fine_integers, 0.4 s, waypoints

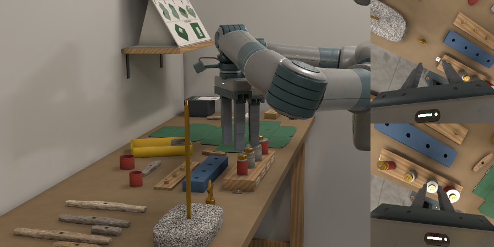R 407 120 894, 0 0 -100, 31 -95 0, 35. L 406 380 943, 0 0 -100, 60 -80 0, 65. Base. Camera 47 1859 1290, 31 -93 -19, -95 -31 -2
40691,12032,89367,31001,4909,-6,3529,40622,38045,94251,-29771,-9950,22,6487,0,0,0

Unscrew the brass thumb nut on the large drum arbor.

40693,12092,89343,29145,-11657,-41,3529,40623,38060,94255,-29772,-9950,19,6487,1,-9,-2
